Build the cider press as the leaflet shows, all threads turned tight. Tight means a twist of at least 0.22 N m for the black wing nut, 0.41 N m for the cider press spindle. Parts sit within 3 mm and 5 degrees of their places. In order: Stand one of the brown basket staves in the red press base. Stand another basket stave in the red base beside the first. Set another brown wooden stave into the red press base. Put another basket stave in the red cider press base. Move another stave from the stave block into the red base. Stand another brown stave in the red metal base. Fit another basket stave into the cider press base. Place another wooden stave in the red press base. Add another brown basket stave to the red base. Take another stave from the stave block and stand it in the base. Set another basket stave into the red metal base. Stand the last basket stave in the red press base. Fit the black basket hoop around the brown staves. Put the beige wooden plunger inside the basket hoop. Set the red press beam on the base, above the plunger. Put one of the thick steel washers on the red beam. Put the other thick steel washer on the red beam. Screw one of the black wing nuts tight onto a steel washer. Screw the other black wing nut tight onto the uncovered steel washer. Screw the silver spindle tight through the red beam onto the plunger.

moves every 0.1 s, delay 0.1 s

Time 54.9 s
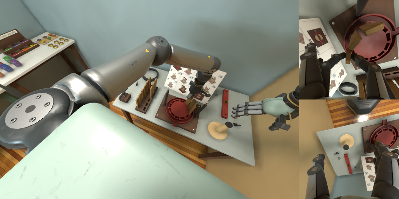C558 R618607291500600500415500553126t500425645i523574647m500574647r477574647e629509221 L579654352506600505419508442010t500514644i523413641m500486646r477421645e507553335

L497484500501512500500t500510501i500491494m500492500r500486492
L494474501500524500500t500507501m500495501r500486492
L489469503500531500500i500494495r500487491
L485469505500533500500i500496497r500489492e485471509
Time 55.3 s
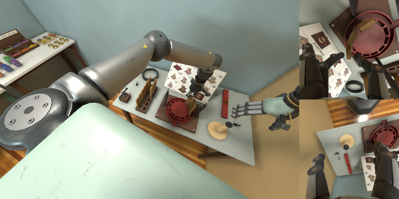C558 R617607291500600500415500553126t500425645i523574647m500574647r477574647e628509221 L578648353507600505410509458024t500521644i523406637m500479646r477410639e504548337

L480472506499533500500i500496496r500491493e482471509
L476474507499533500500i500495496
L476479507500533500500
L478484507500534500500
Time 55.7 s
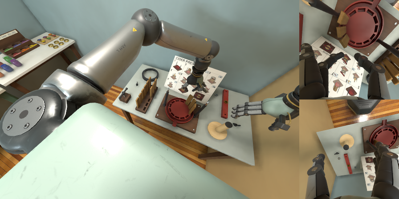C558 R618607291500600500415500553126t500425645i523574647m500574647r477574647e629509221 L571636355509600500401509506026t500522645i523404635m500479647r477399630e495536342

L479488507500534501500i500496497r500499499
L477489508500534501500i500496496
L475489508500534500500i500496496e488482501
L472490508500534500500e486486502
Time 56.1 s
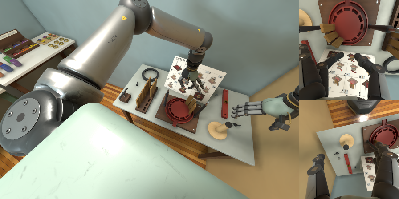C558 R618607291500600500415500553126t500425645i523574647m500574647r477574647e629509221 L562631359507600496417508554026t500523645i523400632m500479647r477398629e488528344

L470490509500534500500e483494505
L469492510500533500500e483498506
L469493511500533500500e483500506
L467494510500533501500e482502506
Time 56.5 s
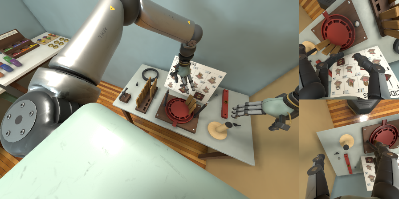C558 R618607291500600500415500553126t500425645i523574647m500574647r477574647e629509221 L549627363505600493454509588026t500523645i523397629m500479647r477398629e480523346

L466495510500534501500e482501505
L467496510501534500500e485497503
L468497510501534500500e486499503
L471499510500533500500e487501503
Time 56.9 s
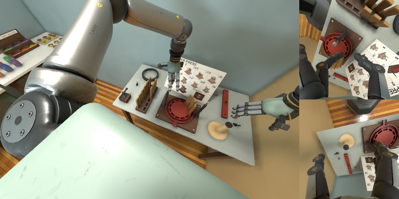C558 R618607291500600500415500553126t500425645i523574647m500574647r477574647e629509221 L535625368500600491503509600026t500523645i523397629m500479647r477398629e470522348

L471502509500534501500e488504503
L473503508500535501500e490502502
L476504507500534501500e491503502
L477505507501534500500e491503502
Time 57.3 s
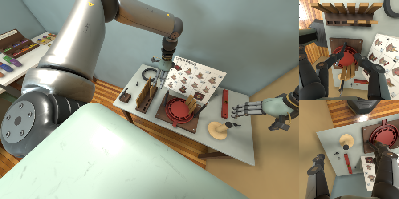C558 R618607291500600500415500553126t500425645i523574647m500574647r477574647e629509221 L523625372496600492551509586026t500523645i523397629m500479647r477398629e464523349

L478508506501534500500e492504502
L479510505500534500500e491508503
L480513505500533500500e492509503
L481517505500534500500e491514504
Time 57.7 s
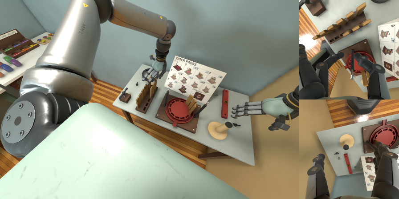C558 R618607291500600500415500553126t500425645i523574647m500574647r477574647e629509221 L514629376492600495587509549026t500523645i523397629m500479647r477398629e458524350

L484520505501534500500e491519505
L486523504501533500500e493520505
L489526502501533500500e496520504
L492529501501533500500e498519503
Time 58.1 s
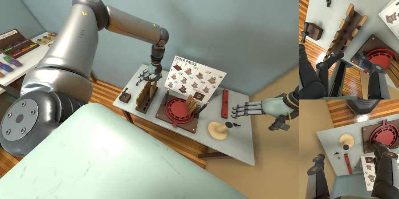C558 R618607291500600500415500553126t500425645i523574647m500574647r477574647e629509221 L507638378491600500600509501026t500523645i523397629m500479647r477398629e453531352

L495527500500527500500e501519503
L497522499500519500500e503516502
L499514499501510500500e501515502
L500506499
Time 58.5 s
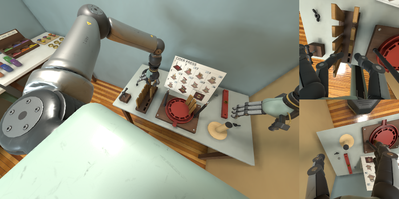C558 R618607291500600500415500553126t500425645i523574647m500574647r477574647e629509221 L505650379492600503592509462026t500523645i523397629m500479647r477398629e452538353

hold
L499500498
hold
hold
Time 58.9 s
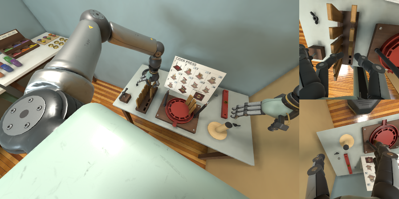C558 R618608291500600500415500553126t500425645i523574647m500574647r477574647e629509221 L505652379492600504591509459026t500523645i523397629m500479647r477398629e452541353

hold
hold
L500499499
L501499498
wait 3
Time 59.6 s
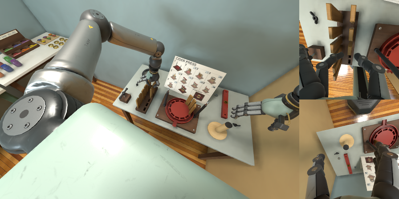C558 R618607291500600500415500553126t500425645i523574647m500574647r477574647e629509221 L505652378492600504591509459026t500523645i523397629m500479647r477398629e452541353

L499509499
L499519498
L499522499
L500519499t500499500m500502500
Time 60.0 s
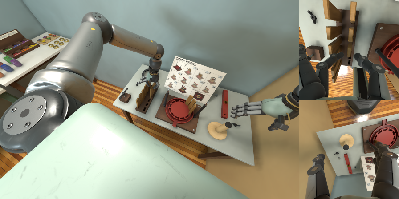C558 R618607291500600500415500553126t500425645i523574647m500574647r477574647e629509221 L505656378492600504591509459026t500523645i523397629m500479647r477398629e453544354

L500512499500500500500t500496500m500505500
L499505499m500505500
Lt500496500m500505500
Lt500496500m500505500
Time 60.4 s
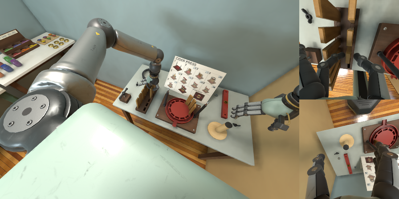C558 R618608291500600500415500553126t500425645i523574647m500574647r477574647e629509221 L505662378491600504591509459020t500520645i523397629m500483647r477398629e455547354

Lt500496500m500505500
Lt500496500m500506500
Lt500496500m500506500
Lt500498500m500501499
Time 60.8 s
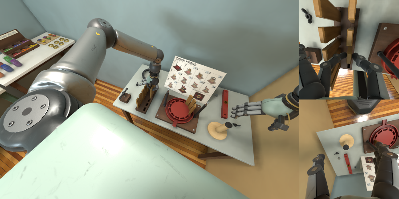C558 R618607291500600500415500553126t500425645i523574647m500574647r477574647e629509221 L505662378491600504591509459011t500516645i523397629m500488647r477398629e455547354

L499497499t500492497i500503502m500514493r500502502
L499485499t500482492i500505504m500528484r500505505
L501470498500499500500t500475487i500506505m500536476r500506505
L507457497500493500500t500476487i500506505m500535477r500506505
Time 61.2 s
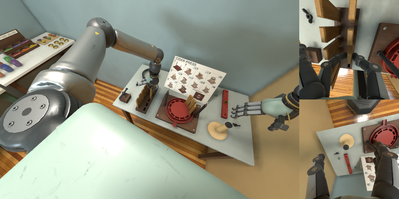C558 R618607291500600500415500553126t500425645i523574647m500574647r477574647e629509221 L505660378491600504591509459006t500515645i523400631m500490646r477399631e454546354

L516453494500485500500t500476487i500506505m500535477r500506505
L529456491500479500500i500507505r500506505
L542461488499475500500i500507504r500507505e536486496
L550467486499472501500i500507504e548483492
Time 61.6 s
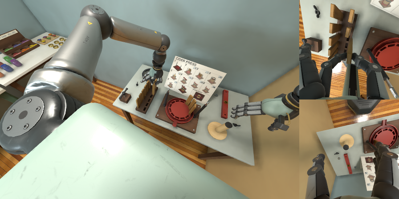C558 R618607291500600500415500553126t500425645i523574647m500574647r477574647e630509221 L513641376491600502597509478005t500513644i523407636m500491646r477406636e456537353

L554471484500471501500i500507504e556479487
L557474483500472500500i500506503r500503502e556484484
L558476483500472499500i500506503r500503502e557488480
L558483482500471499500i500505503e558497477
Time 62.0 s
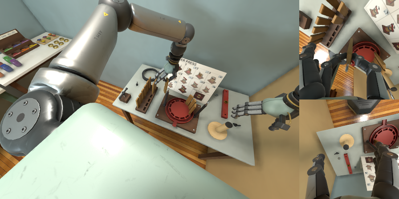C558 R618607291500600500415500553126t500425645i523574647m500574647r477574647e629509221 L535628370490600498597510520005t500513644i523415641m500491646r477412640e476529348

L557490483500469500500e559505473
L552504485500467499500i500504502
L543518488500467499500
L530535491500468499500
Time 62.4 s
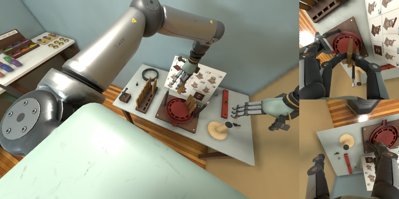C558 R618607291500600500415500553126t500425645i523574647m500574647r477574647e629509221 L561624363492600494578510562005t500513644i523420644m500491646r477414642e500530338

L519546494501470500500
L508542497501478500500
L501529499501488499500
L498515500
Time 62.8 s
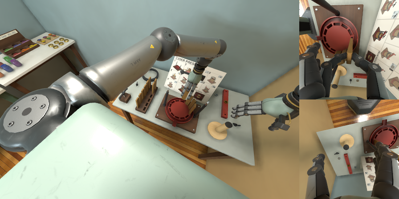C558 R617607291500600500415500553126t500425645i523574647m500574647r477574647e628509221 L571641360495600492546510588005t500513644i523422645m500491646r477414642e511547331

L497506499500499499500
hold
L497499499
hold
